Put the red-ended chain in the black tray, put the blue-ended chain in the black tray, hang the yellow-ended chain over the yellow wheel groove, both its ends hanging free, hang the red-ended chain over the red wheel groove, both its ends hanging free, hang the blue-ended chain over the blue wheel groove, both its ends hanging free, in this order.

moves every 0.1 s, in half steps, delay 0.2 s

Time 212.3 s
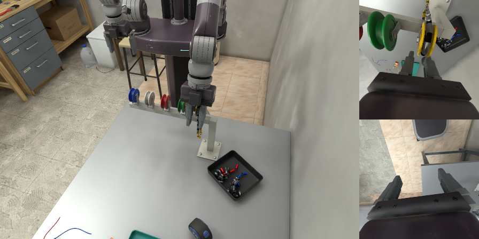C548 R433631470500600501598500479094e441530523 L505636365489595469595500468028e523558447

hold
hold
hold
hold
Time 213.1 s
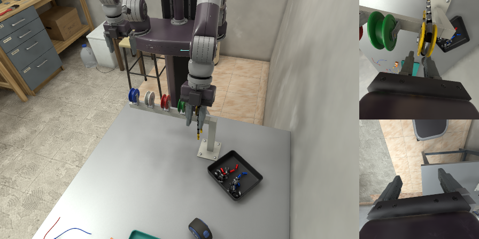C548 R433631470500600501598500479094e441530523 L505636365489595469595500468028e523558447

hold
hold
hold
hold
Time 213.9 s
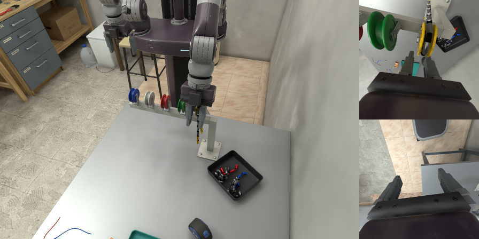C548 R433631470500600501598500479094e441530523 L505636365489595469595500468028e523558447

hold
hold
hold
hold
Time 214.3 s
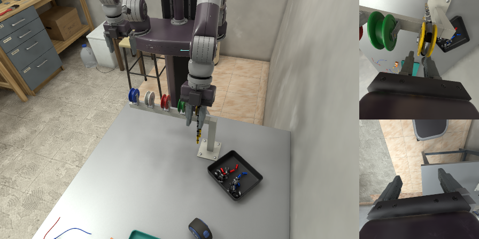C548 R433631470500600501598500479094e441530523 L505636365489595469595500468028e523558447

hold
L498496496
L498490490
L502484484498502500500
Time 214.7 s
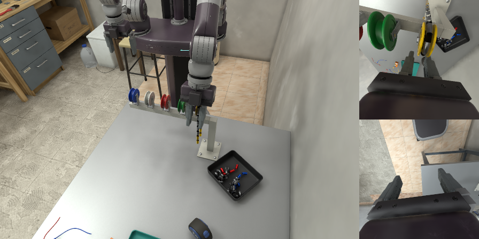C548 R433631470500600501598500479094e441530523 L505636365489595469595500468028e523558447

L508480476494504502497
L528490472490508502500
L552504470486512502500
L574528473488516500500
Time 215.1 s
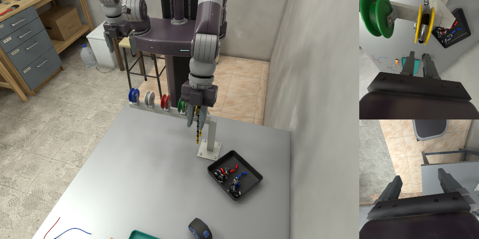C548 R433631470500600501598500479094e441530523 L508633360488593466594500465025e525560445

L592550477492520496497
L594570483498524494500
L590586491504526492500
L576596499506526496500
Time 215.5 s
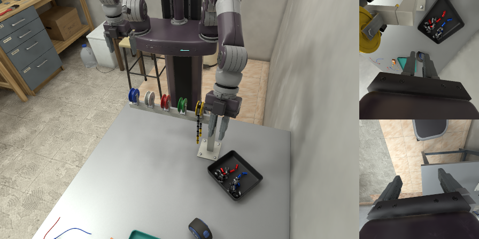C548 R433631470500600501598500479094e441530523 L526643354483592464587496451022e535566440

L560598505506524502500
L544586508506520502500
L528568506502514502500
L514546504
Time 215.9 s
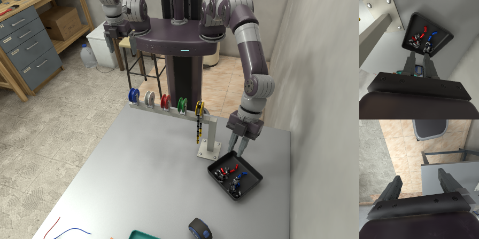C548 R433631470500600501598500479094e441530523 L541664354477593473576500435022e544582434

L504526504500502500500
L500512502
hold
hold
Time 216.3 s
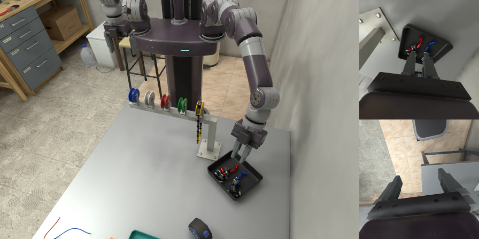C548 R433631470500600501598500479094e441530523 L542670354476593473574500433022e546587432

hold
hold
hold
L498500502
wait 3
L500506504
L500516504
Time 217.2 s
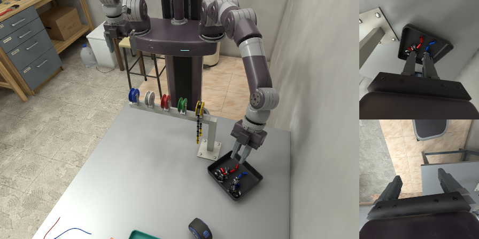C548 R433631470500600501598500479094e441530523 L542670354476593473574500433022e546587432

L500528504
L502538504
L502542504
L500540504
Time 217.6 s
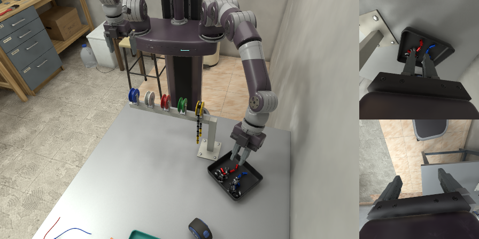C548 R433631470500600501598500479094e441530523 L542676355476593473574500433022e546590431

L500536504
L500530502
L500522502
L500512500
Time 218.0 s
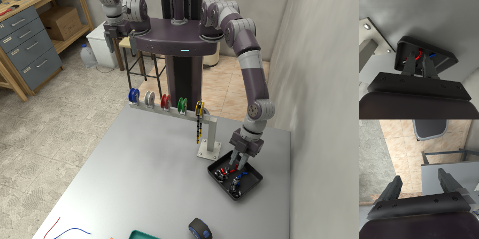C548 R433631470500600501598500479094e441530523 L542683355476593473574500433022e546596430

L498506502
hold
hold
L500500502
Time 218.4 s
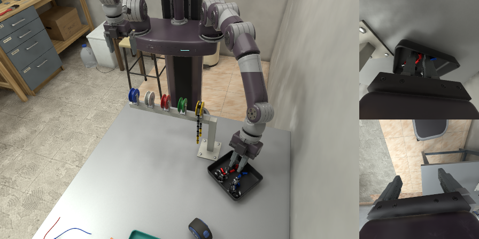C548 R433631470500600501598500479094e441530523 L542685355476593473574500433022e546597430

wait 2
L500502502
L500506502
L498510502
L500500502
hold
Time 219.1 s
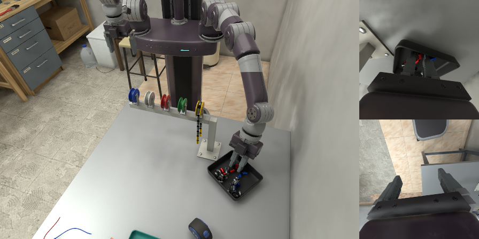C548 R433631471500600501598500479094e441530523 L542685355476593473574500433022e547598430

hold
hold
hold
hold
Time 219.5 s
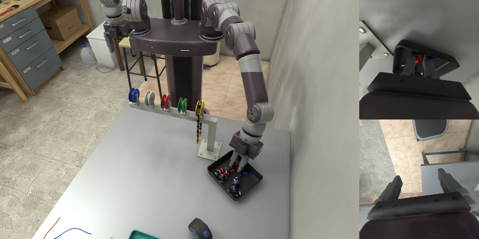C548 R433631470500600501598500479094e441530523 L542685355476593473574500433022e547597430

L498500502500500500478
hold
hold
hold
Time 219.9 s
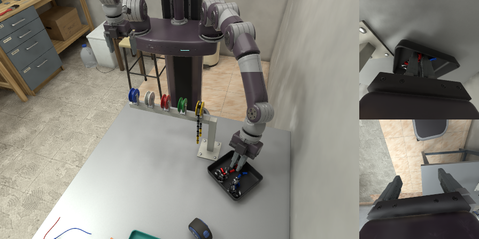C548 R433631470500600501598500479094e441530523 L542685355476593473574500433007e546597430

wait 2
L500496502
L500492502
L498482502
L498472502498498500500
L498462502496496502500
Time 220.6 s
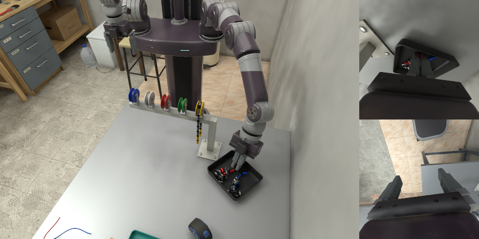C548 R433631470500600501598500479094e441530523 L542683355476593473574500433007e546596430

L498452504
L498442502496496502500
L496432502494494504500
L494422504494494506500
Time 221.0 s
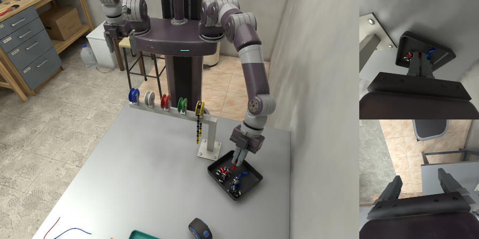C548 R433631470500600501598500479094e441530523 L542674355476592470576499435007e546586433

L494410502492492506500
L494402502490492506500
L494396504490492506500
L494390502490490508500
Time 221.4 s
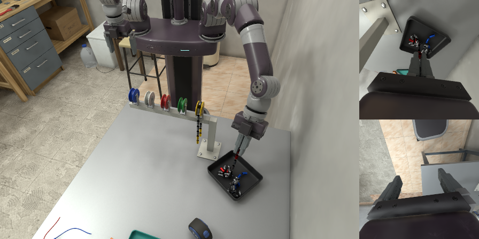C548 R433631470500600501598500479094e441530523 L541656355474589463580498440007e546572439

L494388502488488508500
L494388502488488508500
L492388502488488508500
L494386502488488508500
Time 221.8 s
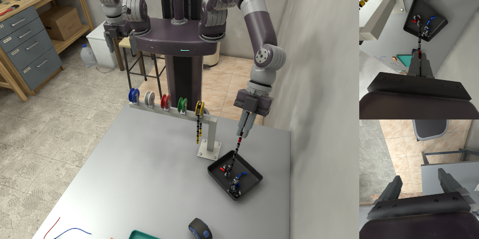C548 R433631470500600501598500479094e441530523 L540632355473584453585497447007e544558447

L494388504488488508500
L490396506488490508500
L486404508490492506500
L482416512492494504500
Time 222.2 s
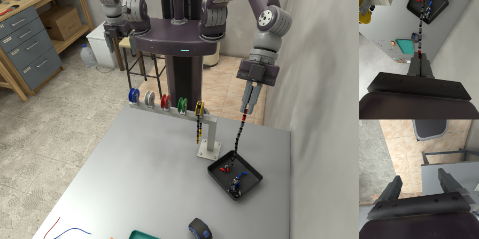C548 R433631470500600501598500479094e441530523 L539607355473578443589498455007e543549456

L476426516494494504500
L470438518496496504500
L464450520498498502500
L458462522498498502500
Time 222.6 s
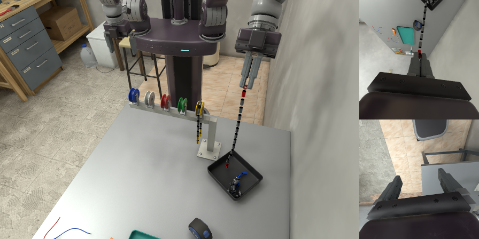C548 R433631470500600501598500479094e441530523 L534589357474574438592499460007e540543463

L454472526
L448484528
L442494529502502500500
L438502529504502500500
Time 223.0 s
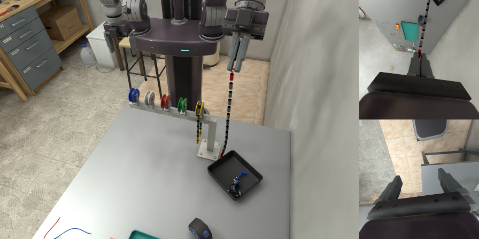C548 R433631470500600501598500479094e441530523 L525581362474573437592500461007e535539469

L436508529504502500500
L434512529502502500500
L434510529
L434508529500502500500
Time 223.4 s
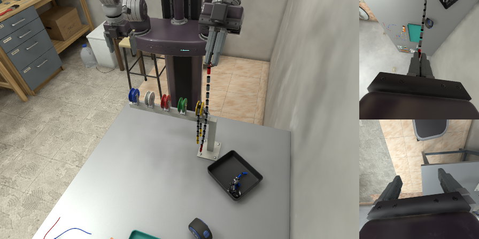C548 R433631470500600501598500479094e441530523 L511582368474574439592500461007e531537473

L434510527
L438510525
L442508525502502500500
L450506524
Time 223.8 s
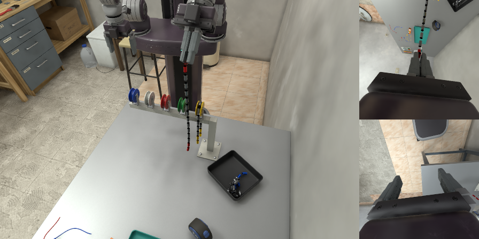C548 R433631470500600501598500479094e441530523 L496584374474574439592499460007e526535477

L456506520
L462506518
L468506516
L474506514
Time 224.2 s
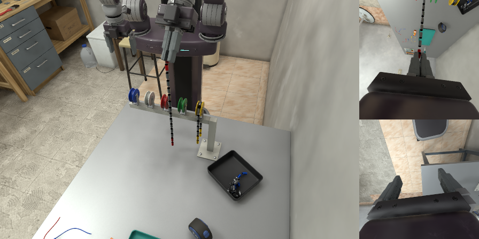C548 R433631470500600501598500479094e441530523 L485585378474575439591499459007e523535479

L480504510
L486502508
L492502506
L496502504
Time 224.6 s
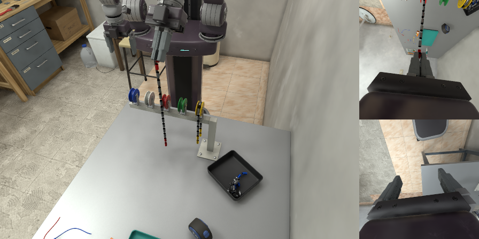C548 R433631470500600501598500479094e441530523 L480586380473575440591499459007e522535479

hold
hold
hold
hold
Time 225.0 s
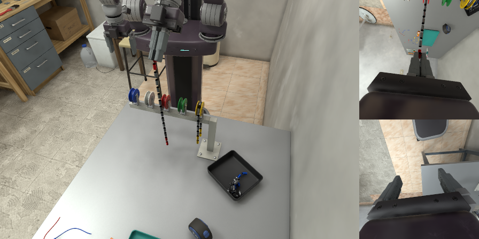C548 R433631470500600501598500479094e441530523 L479586380473575440591500459007e521535479

hold
L504502502
hold
hold
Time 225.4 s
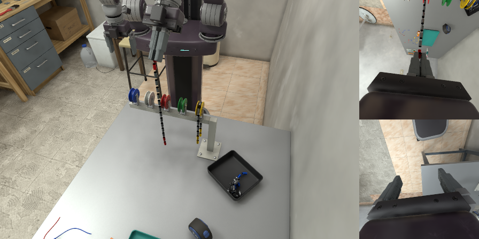C548 R433631470500600501598500479094e441530523 L479586380473575440591500459007e522535479

hold
hold
hold
hold
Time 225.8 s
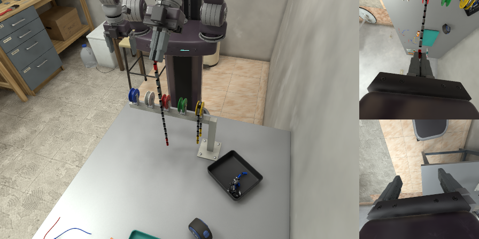C548 R433631470500600501598500479094e441530523 L479586380473575440591500459007e522535479

hold
hold
hold
hold
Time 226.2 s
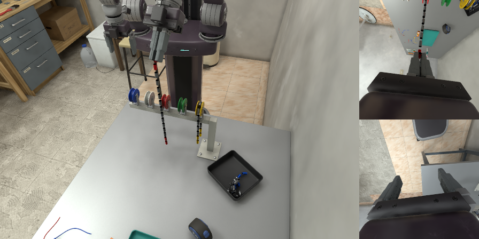C548 R433631470500600501598500479094e441530523 L479586380473575440591500459007e522535479

hold
hold
hold
hold
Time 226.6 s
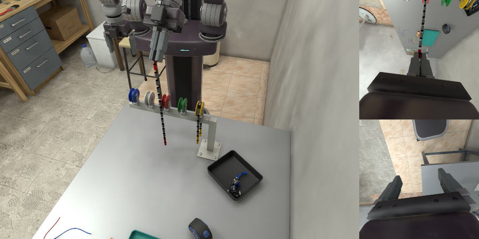C548 R433631470500600501598500479094e441530523 L479586380473575440591500459007e522535479

hold
hold
hold
hold
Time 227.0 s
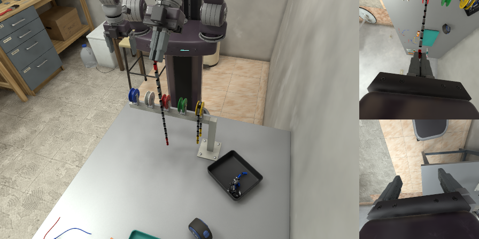C548 R433631470500600501598500479094e441530523 L479586380473575440591500459007e522535479

hold
hold
hold
hold
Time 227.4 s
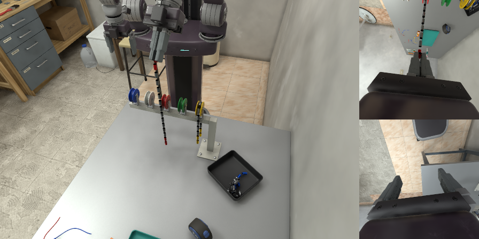C548 R433631470500600501598500479094e441530523 L479586380473575440591500459007e522535479

L502500508
L504500514
L508500522
L510502530
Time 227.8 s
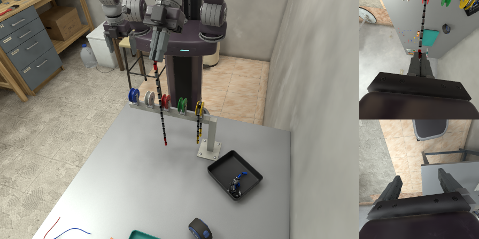C548 R433631470500600501598500479094e441530523 L479586381473575440591500459007e522535480

L514504538502500500500
L516510548
L518520556504500498500
L519532560508500496500
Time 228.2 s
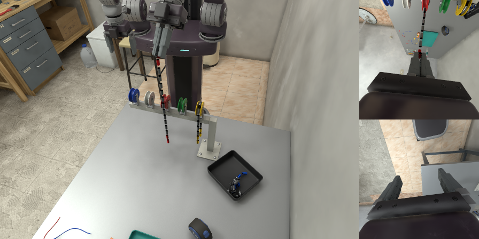C548 R433631470500600501598500479094e441530523 L482587388473575440591500459007e525532487

L521546564512500496500
L523560568516498494500
L523568568516498492500
L521574564518500492500
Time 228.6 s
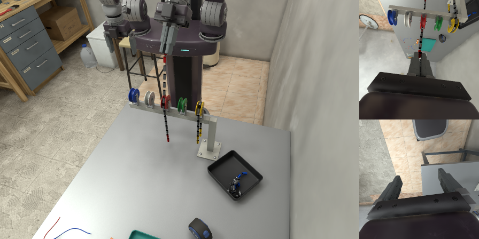C548 R433631470500600501598500479094e441530523 L486595401475579444591500459007e528531496

L518582556518500494500
L514588544518500494500
L512594534516498492500
L508594524516498492500
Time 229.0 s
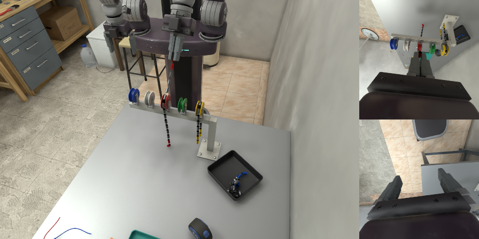C548 R433631471500600501598500479094e441530523 L491611414480587455592500460007e528531496

L504592514514500494500
L502590504512500496500
L498582494510500496500
L494574482506500496500
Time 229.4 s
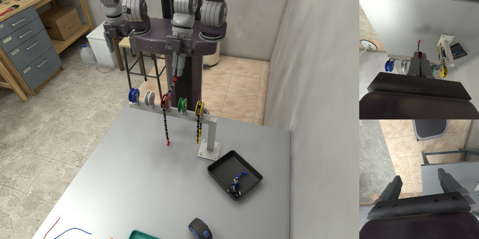C548 R433631471500600501598500479094e441530523 L492631419485592465592500461007e523535486

L490566470
L488560462
L486558458
L486556456
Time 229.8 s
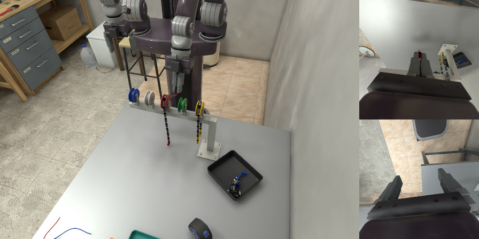C548 R433631470500600501598500479094e441530523 L490647414487594469592500461007e517543472

L488554456
L488552460
L488544466
L490534472
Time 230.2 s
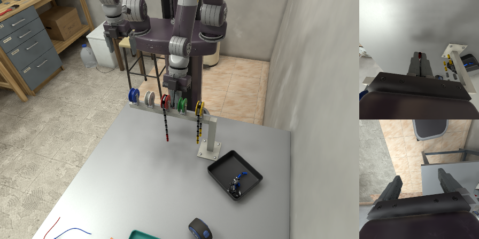C548 R433631470500600501598500479094e441530523 L488659405487594469592500461007e512552461

L494522480
L496512488500500500500
L498506494
L500502498
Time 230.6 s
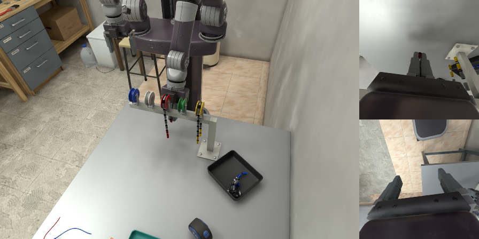C548 R433631470500600501598500479094e441530523 L486667399487594469592500461007e510558456

hold
hold
hold
hold
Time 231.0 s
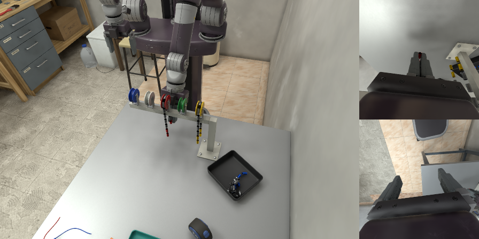C548 R433631470500600501598500479094e441530523 L486667399487594469592500461007e510558456

hold
hold
hold
hold
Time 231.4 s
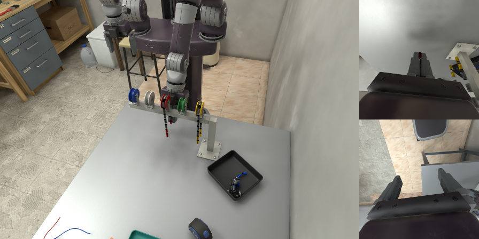C548 R433631470500600501598500479094e441530523 L486667399487594469592500461007e510558456

hold
hold
hold
hold
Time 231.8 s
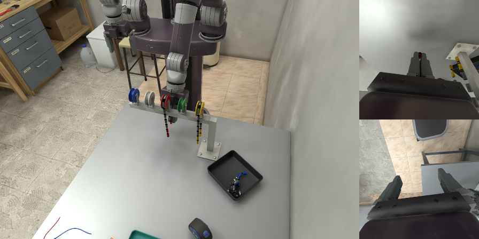C548 R433631470500600501598500479094e441530523 L486667399487594469592500461007e510558456

hold
hold
hold
hold
hold
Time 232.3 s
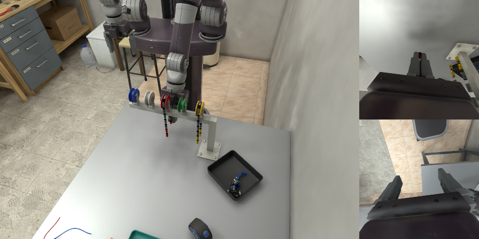C548 R433631470500600501598500479094e441530523 L486667399487594469592500461007e510558456

hold
hold
L500502502500500500521
hold
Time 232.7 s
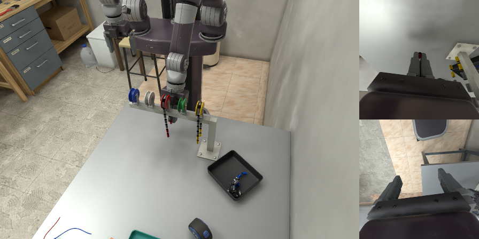C548 R433631470500600501598500479094e441530523 L486667399487594469592500461007e510558456

hold
hold
hold
hold
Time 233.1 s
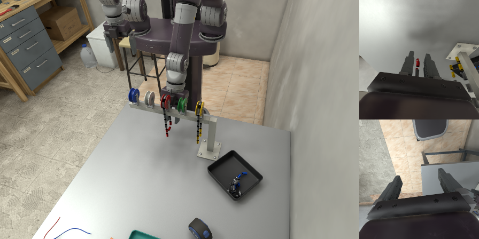C548 R433631470500600501598500479094e441530523 L485667399487594469592500461028e510558456

hold
hold
hold
hold
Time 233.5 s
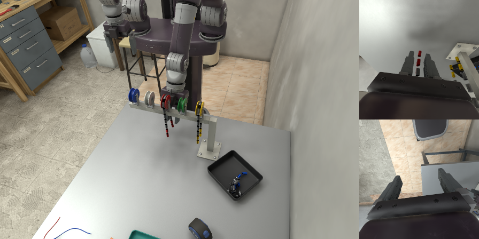C548 R433631470500600501598500479094e441530523 L485667399487594469592500461028e510558456

hold
hold
hold
L504498508
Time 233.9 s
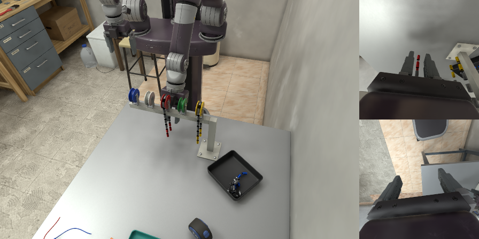C548 R433631470500600501598500479094e441530523 L485667399487594469592500461028e510558456

L508494514
L520490516
L536488516
L562486509502498502500
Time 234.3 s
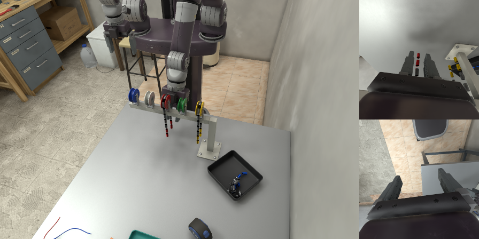C548 R433631470500600501598500479094e441530523 L488665401487594469592500461028e512556457

L582486499504496502500
L600488483506496500500
L614492471
L620496465502498498500
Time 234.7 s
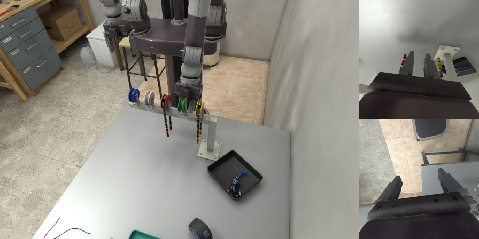C548 R433631470500600501598500479094e441530523 L504662400487595471593502463028e522553458

L620500461
L610502453498500500500
L597504441496504500500e552524468
L575506423492508500500e544534462
